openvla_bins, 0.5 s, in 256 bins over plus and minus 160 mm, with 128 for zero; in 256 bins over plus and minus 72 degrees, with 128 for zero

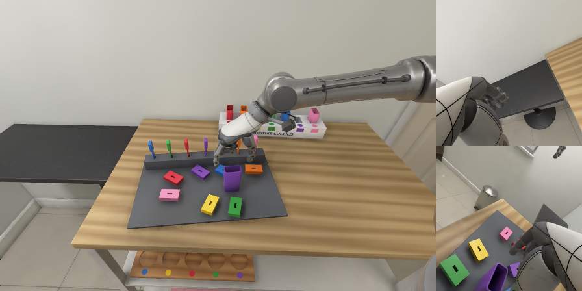R 44 45 600, 1 77 64, -99 8 -9, 56, tips 11 2 134, 17 100 136, 7 47 80, -11 43 71. L -494 -9 361, 0 77 63, 31 60 -74, 104, tips 9 10 133, 25 -112 135, 7 -113 135, -11 -113 131. Base. Head -18 39. Camera 1350, 0 -77 -63

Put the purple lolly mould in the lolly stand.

127 130 128 128 126 128 137 128 128 128 128 128 128 128 128 128 128 128 128 128 128 128 128 128 128 255 128 128 128 128 128 128 128 128 128 128 128 128 128 128 128 128 128
